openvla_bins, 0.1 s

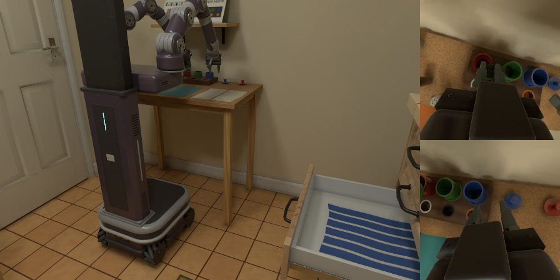R 29 -449 1849, 7 46 88, 99 4 -10, 44. L -150 -503 1945, 23 46 86, 94 12 -32, 19. Base. Camera 1167, -2 -92 -38

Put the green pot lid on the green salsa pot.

139 132 128 128 131 130 118 140 128 127 128 133 130 41 128 128 128
